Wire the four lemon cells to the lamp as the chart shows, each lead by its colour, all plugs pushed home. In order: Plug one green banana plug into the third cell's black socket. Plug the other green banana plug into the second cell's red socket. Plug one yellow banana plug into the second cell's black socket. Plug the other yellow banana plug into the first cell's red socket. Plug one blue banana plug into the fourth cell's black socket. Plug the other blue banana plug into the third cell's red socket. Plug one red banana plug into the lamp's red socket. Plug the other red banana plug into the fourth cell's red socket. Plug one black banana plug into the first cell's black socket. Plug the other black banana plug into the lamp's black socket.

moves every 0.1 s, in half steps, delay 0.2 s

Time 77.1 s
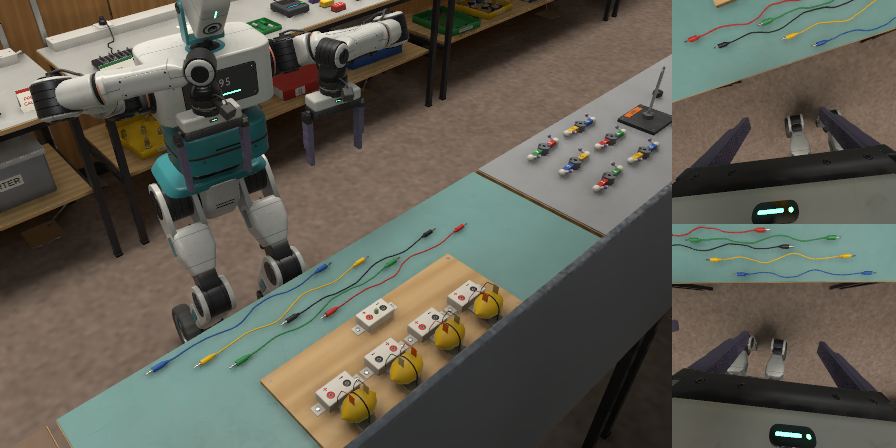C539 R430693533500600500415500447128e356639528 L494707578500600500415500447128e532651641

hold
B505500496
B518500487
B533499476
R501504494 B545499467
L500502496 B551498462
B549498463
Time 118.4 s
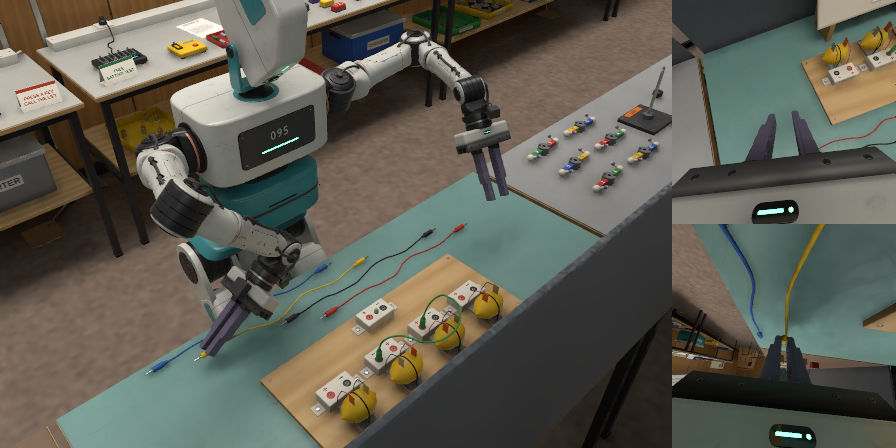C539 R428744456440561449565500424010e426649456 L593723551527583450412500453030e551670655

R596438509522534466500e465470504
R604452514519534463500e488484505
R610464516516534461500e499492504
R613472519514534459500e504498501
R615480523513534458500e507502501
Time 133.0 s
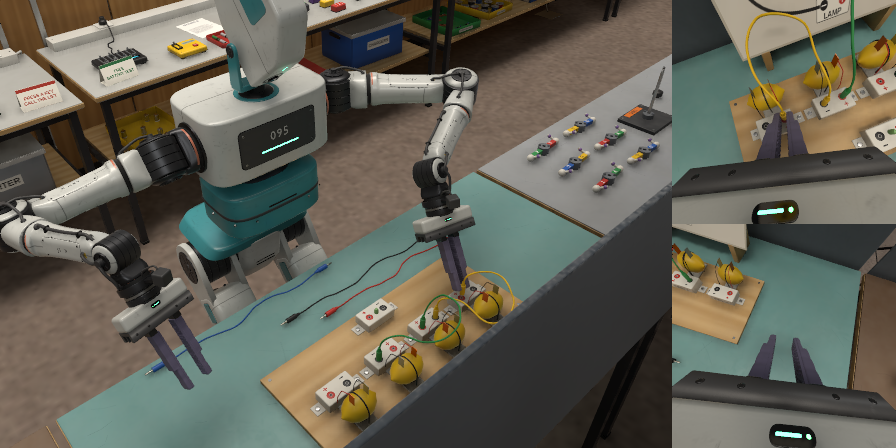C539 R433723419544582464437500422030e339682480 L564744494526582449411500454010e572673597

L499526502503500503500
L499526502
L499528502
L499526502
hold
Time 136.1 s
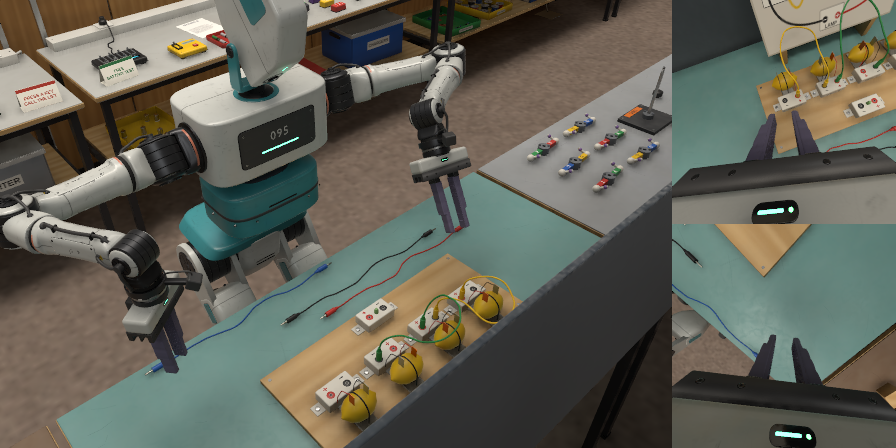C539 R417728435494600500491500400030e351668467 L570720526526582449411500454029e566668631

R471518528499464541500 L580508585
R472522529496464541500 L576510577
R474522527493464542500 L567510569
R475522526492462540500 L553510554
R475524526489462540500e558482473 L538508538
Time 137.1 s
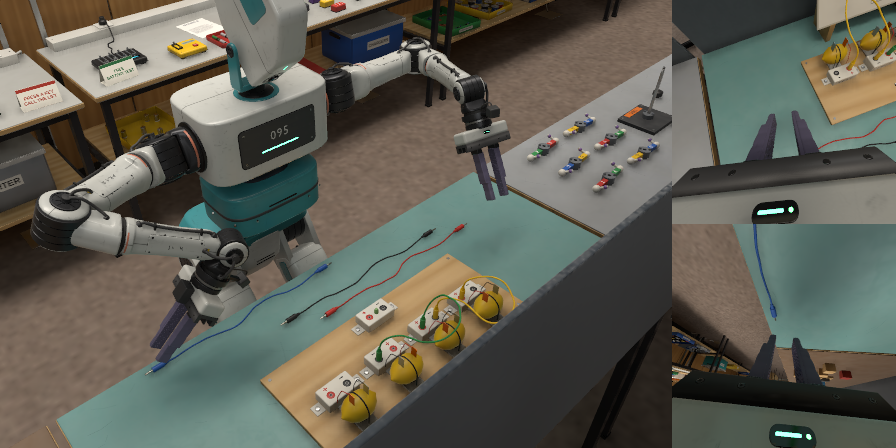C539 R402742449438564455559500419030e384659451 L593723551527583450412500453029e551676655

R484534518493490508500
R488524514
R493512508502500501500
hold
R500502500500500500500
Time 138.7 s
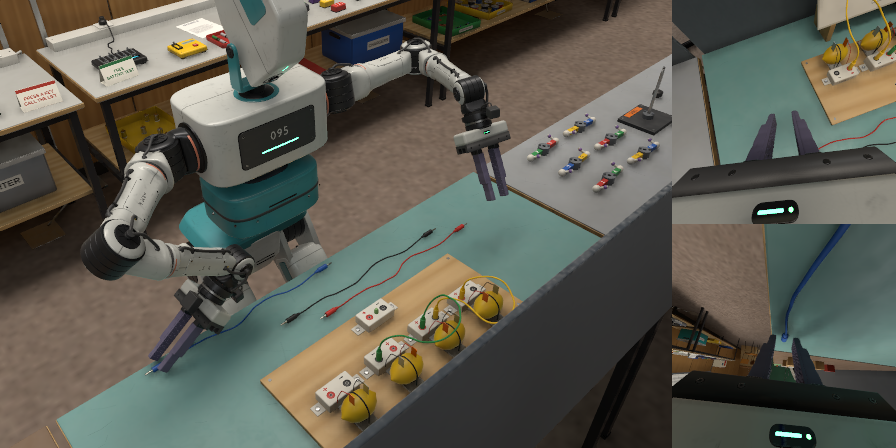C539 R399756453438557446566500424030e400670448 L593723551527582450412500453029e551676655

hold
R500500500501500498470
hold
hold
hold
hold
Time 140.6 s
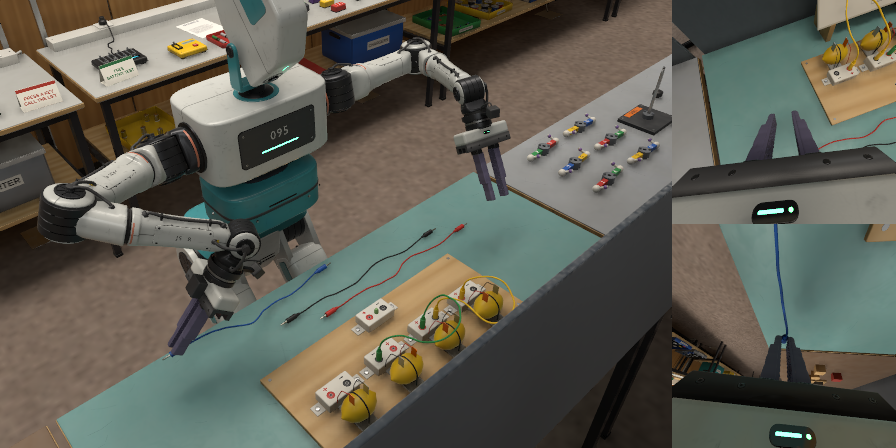C539 R422729443453585478542500409010e381652454 L593723551527582450412500453029e551676655

R602476486512530455500
R603482488510530455500
R604488490508530454500e504502498
R606494491504532453500e501504498
R607498492501532453500e497510497
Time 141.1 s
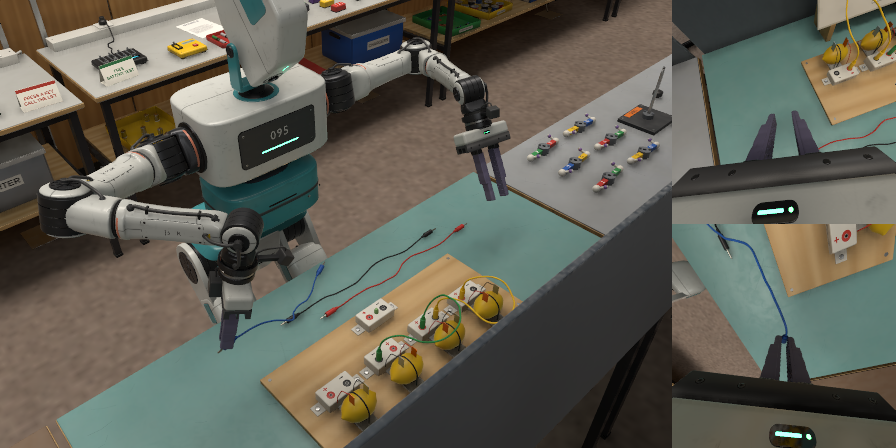C539 R447722439485599498516500401010e384652453 L593723551527582450412500453029e551676655

R607502492499530452500e495516496
R607506492497530452500e493518496
R604512493494532452500e495520496
R604522493491532452500e500524494
R597536495488530455500e512524492
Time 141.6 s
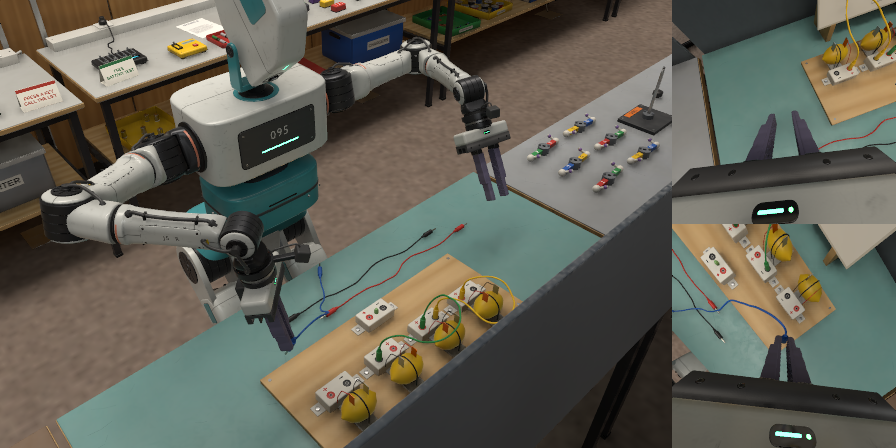C539 R477722437529596496486500401010e384655452 L593723551527582450412500453029e551676655

R575558499492522467500e519526490
R550574504494512479500
R523566504496504489500 L500500500
R503548505
R496528505
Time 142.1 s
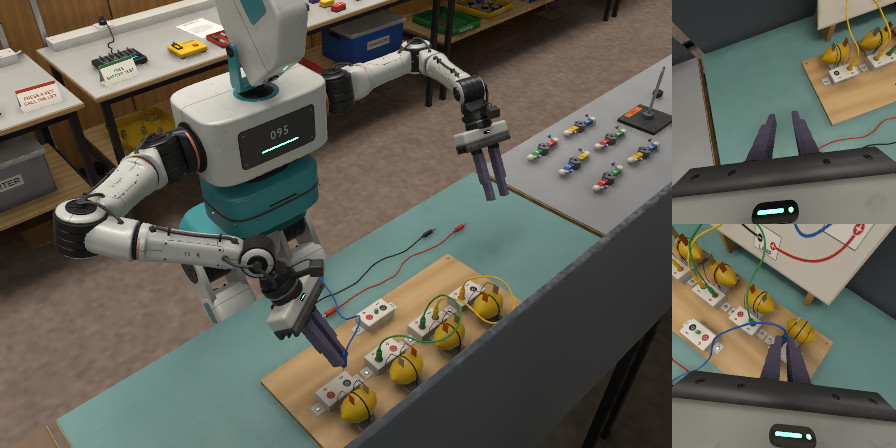C539 R498737435554582481466500406010e389663449 L593723551527582450412500453029e551676655

R497514503
R499506502
hold
hold
hold
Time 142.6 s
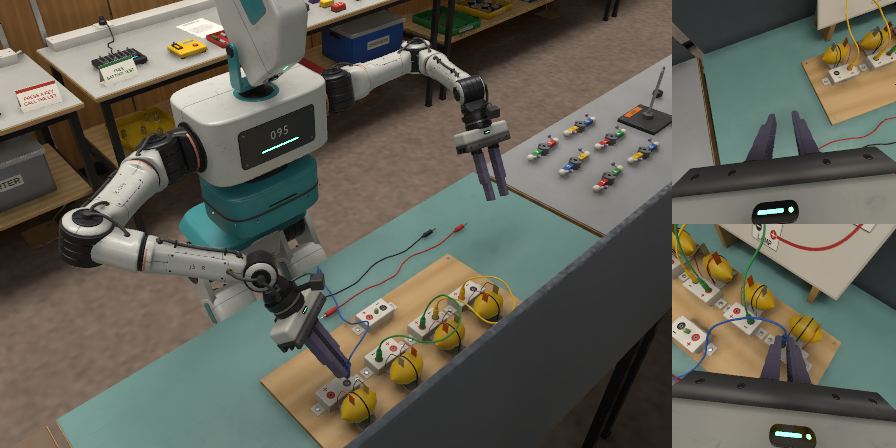C539 R498741436554582481466500406010e389664449 L593723551527582450412500453029e551676655

hold
R497504503498500499500
R496506505498500496500
hold
R500504500
R500506500
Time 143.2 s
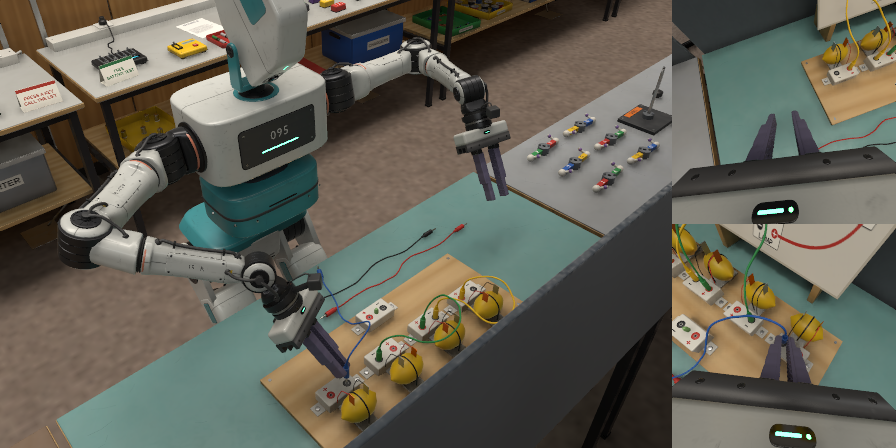C539 R497741436556581480466500406010e388665449 L593723551527582450412500453029e551676655

R500508500
R500510500
R500510500
hold
R499504502
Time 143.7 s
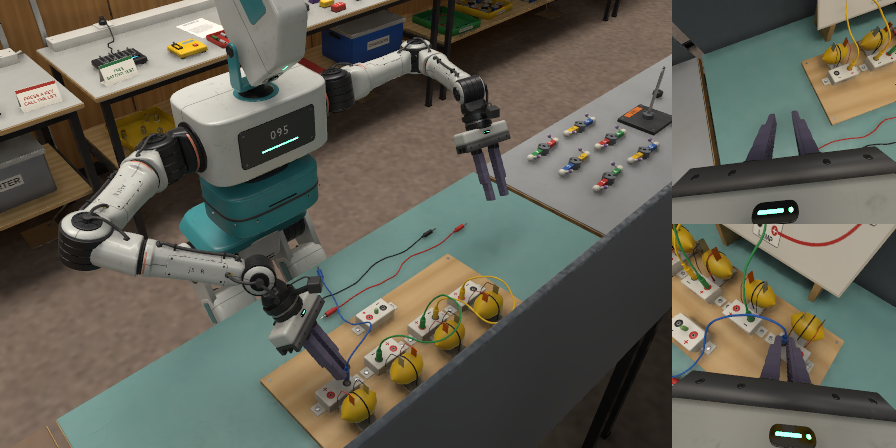C539 R497743436556581480466500406010e388666449 L593723551527582450412500453029e551676655

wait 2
R499512502
R499522502
R499528502
R499526502502500504500
R496528502e510500498
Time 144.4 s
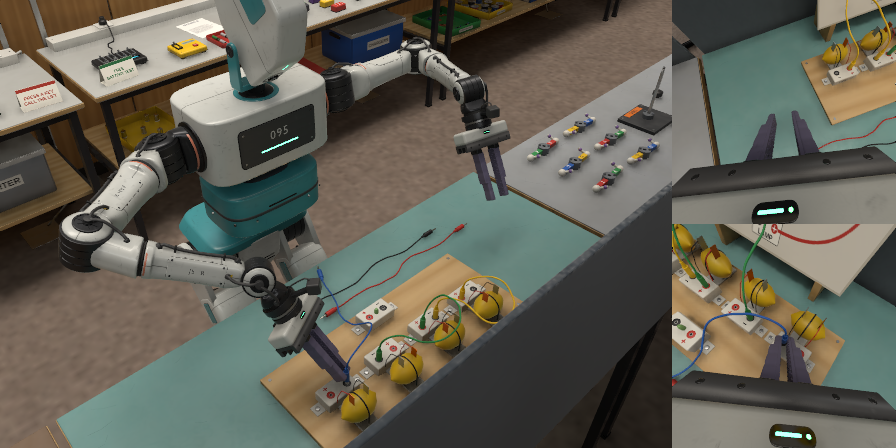C539 R497745436557580479466500406010e388668449 L593723551527582450412500453029e551676655

R496532502 Le498506499
hold
hold
R496516502
R499508502502500504500
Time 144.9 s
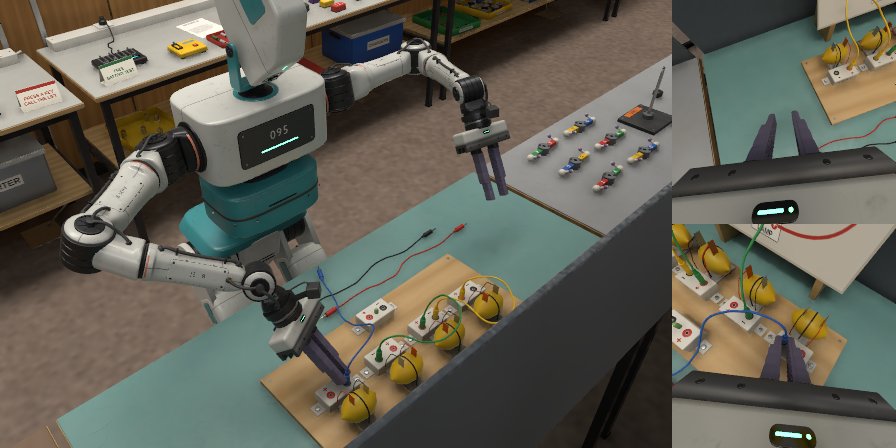C539 R498747436557580479466500406010e389668449 L593723551527582450412500453029e551677655

R499502502
R499498502502500501500
R499496502
hold
hold
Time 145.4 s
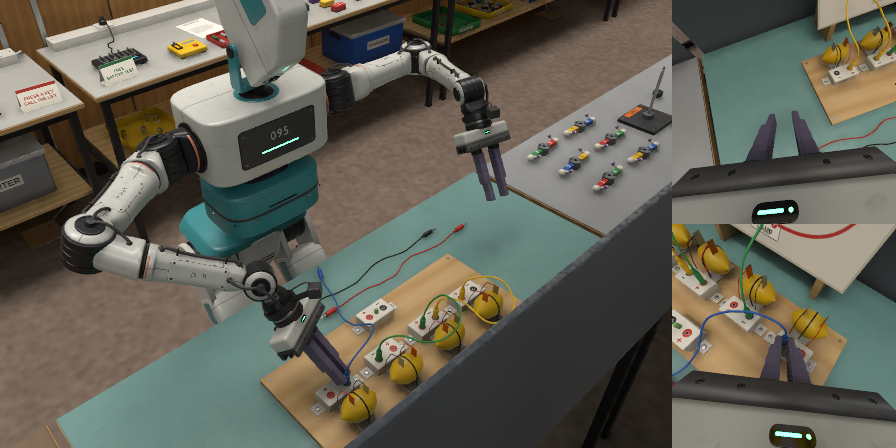C539 R498747436556580480466500406010e389668449 L593723551527582450412500453029e551677655

R499496502500500500512
hold
hold
hold
hold
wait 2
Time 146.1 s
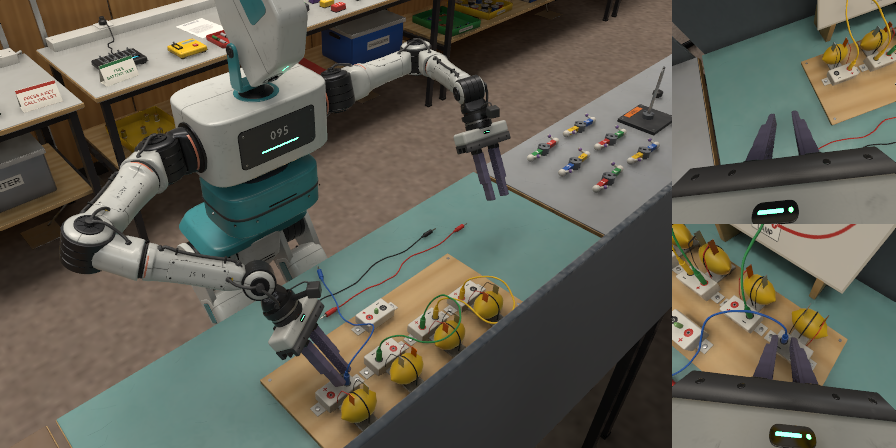C539 R497746436556580480466500406022e388667449 L593723551527582450412500453029e551677655

hold
R489484504
R475466510
R463448521502502504500
R457438534505506510508e470462513
R463444555510514522500
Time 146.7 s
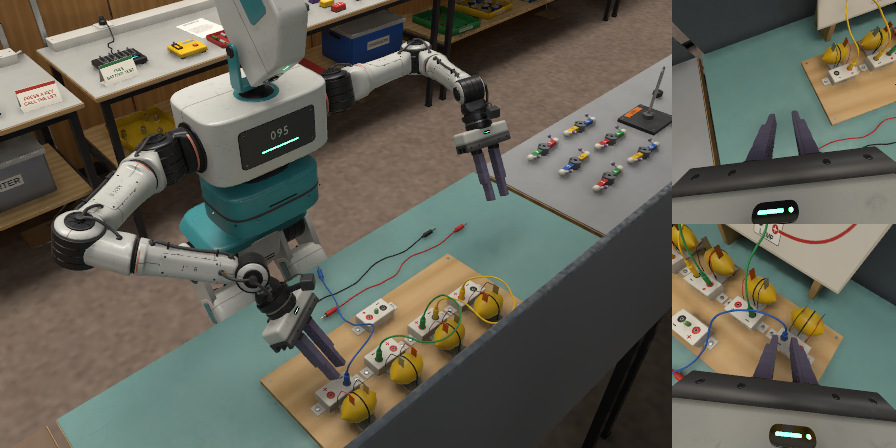C539 R492739439555581479465500406022e383665450 L593723551527582450412500453029e551677655

R468456573517524536500
R479470582521528542500
R485480585523528544500
R491488587526528541500
R494492590528528538500e596468512
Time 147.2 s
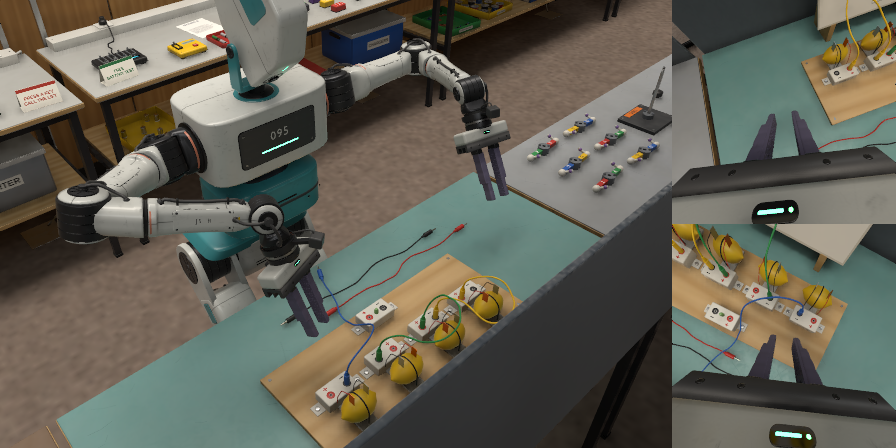C539 R485728458524596485446500416030e396651451 L593723551527582450412500453029e551677655

R496496590531528538500
R498498588532528536500
R501500588535526533500
R501502588535526530500
R501506588536528529500
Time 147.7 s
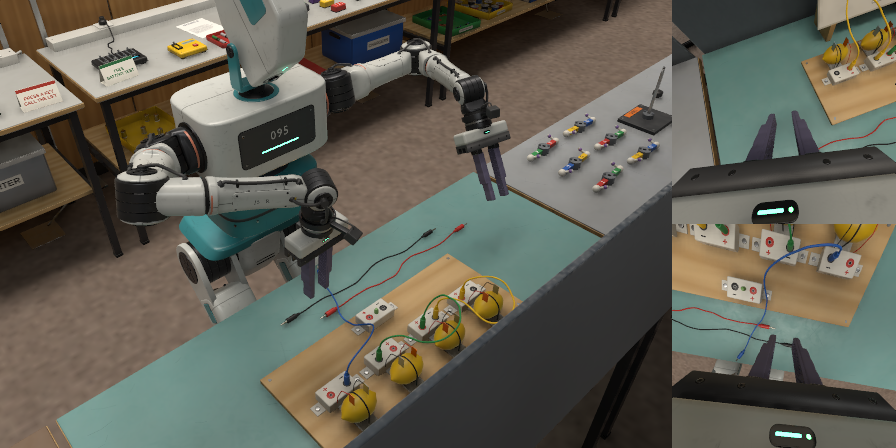C539 R484726485486598516424500435030e420648454 L593723551527582450412500453029e551677655

R502510586539528526500e538534502
R500514585540528524500
R500520585541528523500
R501530581542528518500
R502540574542528515500
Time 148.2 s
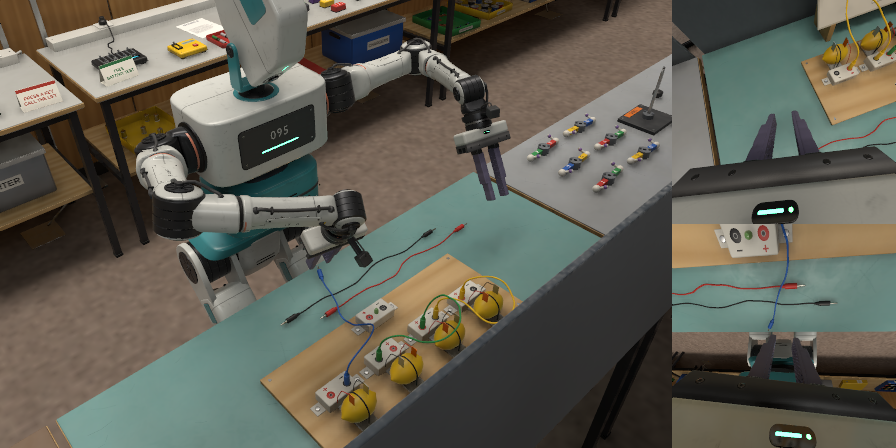C539 R484730507474581552410499456030e430659454 L593723551527582450412500453029e551676655

R502556562539526513500
R502568547532522509500e491576495
R500562527519512506500
R501548508507504501500
R500528500
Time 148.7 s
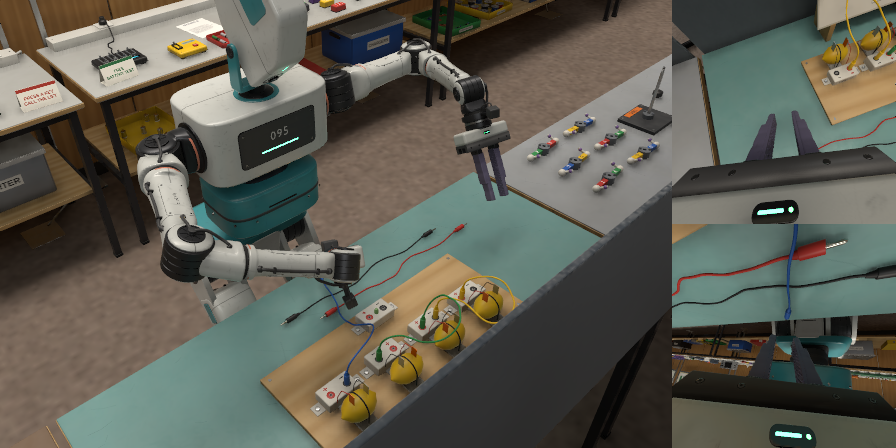C539 R484746522479557580403499475030e429680453 L593723551527582450412500453029e551677655

R500512500
R500504500
hold
hold
hold
hold
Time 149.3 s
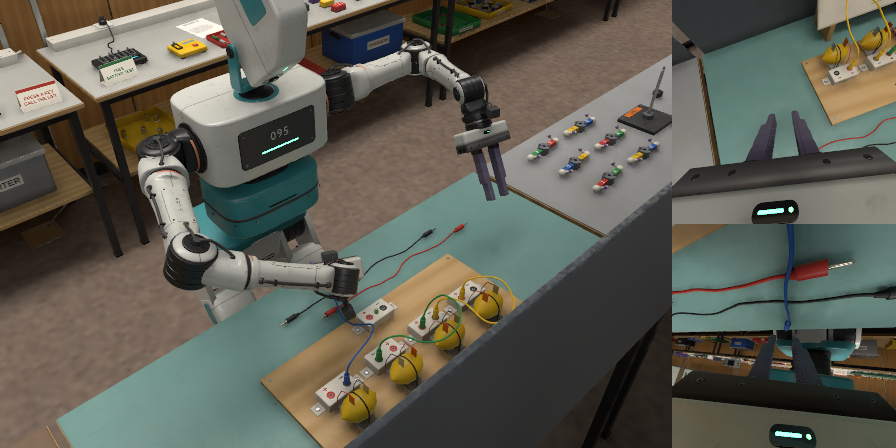C539 R484749522480557580403500475030e430682453 L593723551527582450412500453029e551677655

R497510500
R496520502
R497526500
R497526500
R497522500
R500516500
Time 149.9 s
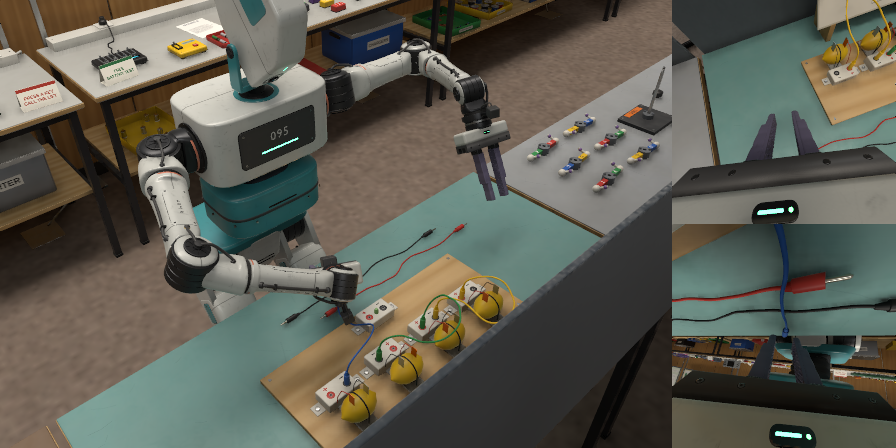C539 R483754522480557580403500475030e430685454 L593723551527582450412500453029e551677655

hold
R500502500499500502500
R500500500499500502470
hold
hold
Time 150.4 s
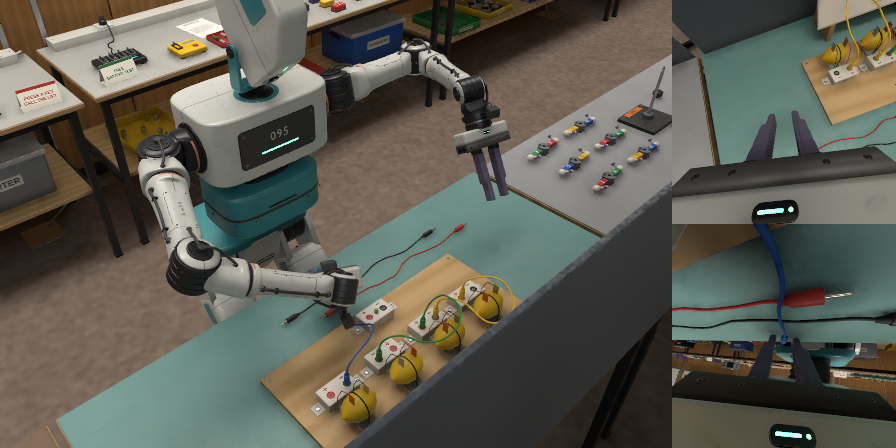C539 R483756522479557579403499475030e430686454 L593723551527582450412500453029e551677655

hold
hold
hold
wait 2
R500478500
R500452500498500499500e491464492
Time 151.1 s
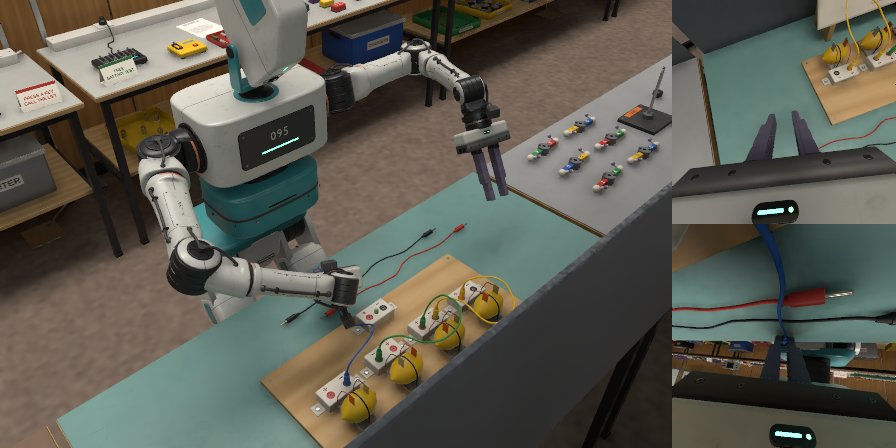C539 R483756522480557579403499475011e430686454 L593723551527582450412500453029e551677655

R501426496490496496500e498438493
R506406490481492494500e503418497 Le501498498
R514394478468486491500e512396508
R520392467456480486500e517382520
R529400451452480482500e516386530
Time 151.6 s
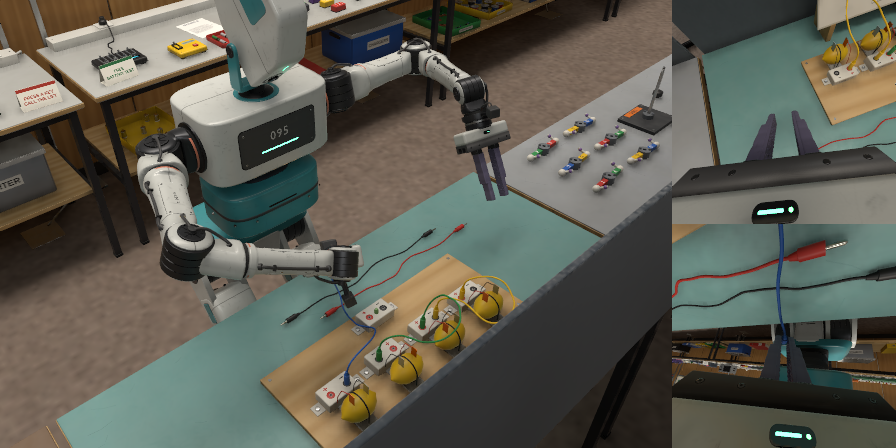C539 R484737520479567571404500472011e430667453 L593723551527583450412500453029e551676655

R539412433452480482500e518402537
R548430420453480481500e517422539
R556446411454480476500e514436536
R560462404454480473500e508452528
R561476399454480473500e503464521
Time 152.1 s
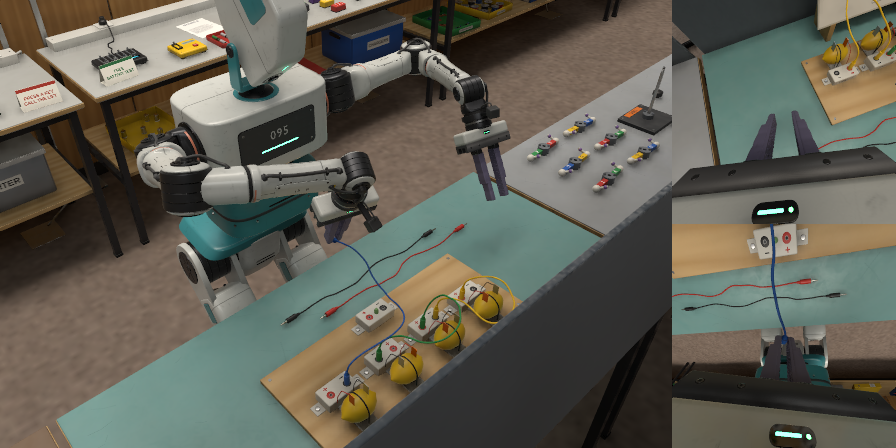C539 R495713503484594530411500454011e434642463 L593723551527582450412500453029e551677655

R564490396455480472500e497476513
R565502398457480468500e489486504
R564520399458478466500e482496493
R558542402459480465500e479508484
R548570417461480463500
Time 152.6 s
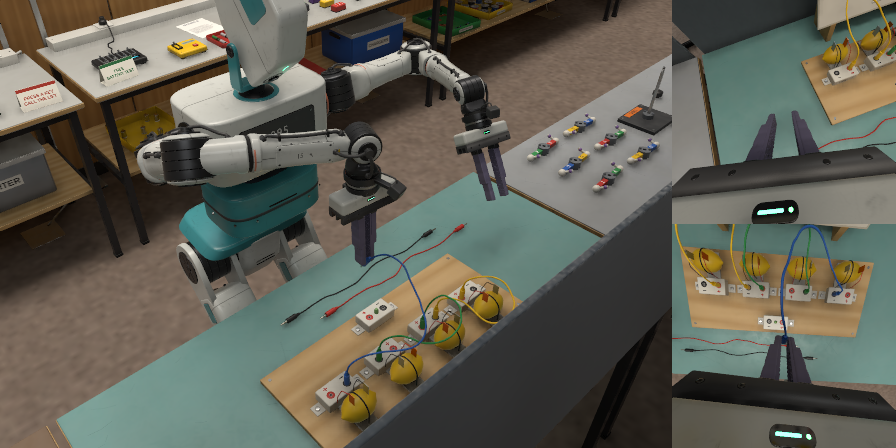C539 R513709475509599488422500437011e433636465 L593723551527582450412500453029e551676655

R535592438465480464500
R522600466474484472500
R508600488486490483500
R500580500495494490500e512536489
R496556505
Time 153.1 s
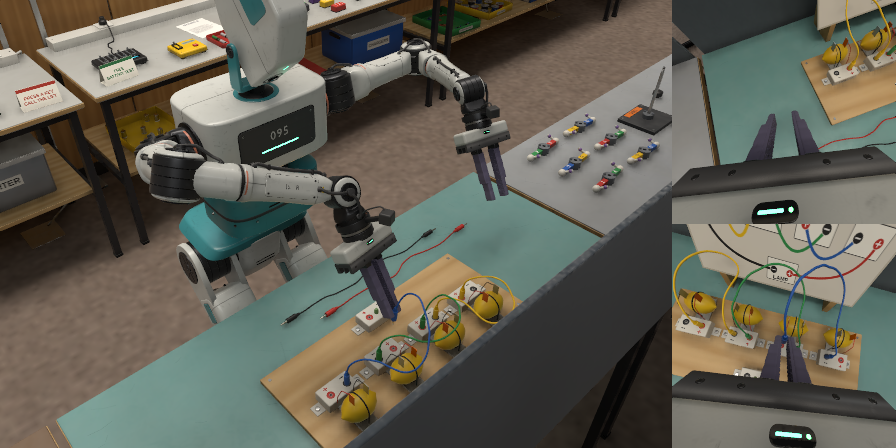C539 R523730457540583462433499425011e431645459 L593723551527582450412500453029e551677655

R496530505
R497514503
R499506502
hold
hold
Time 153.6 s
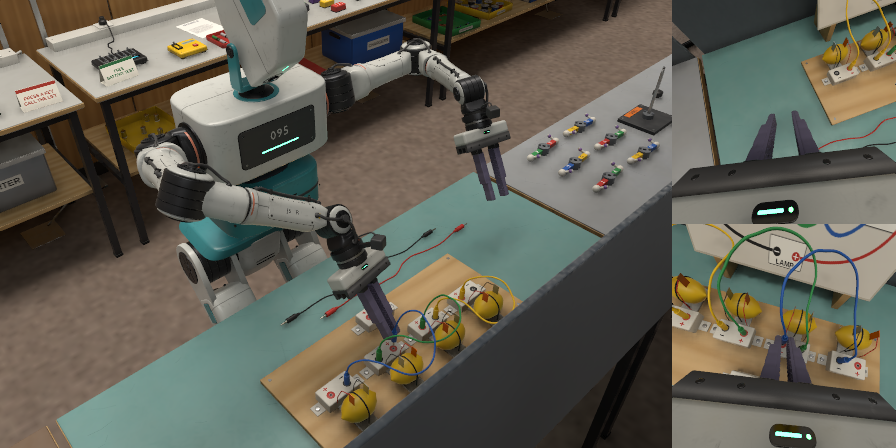C539 R522740458543582462435500424011e432649458 L593723551527582450412500453029e551677655

hold
hold
hold
R500504500498500499500
R500506500497500497500
R500508500
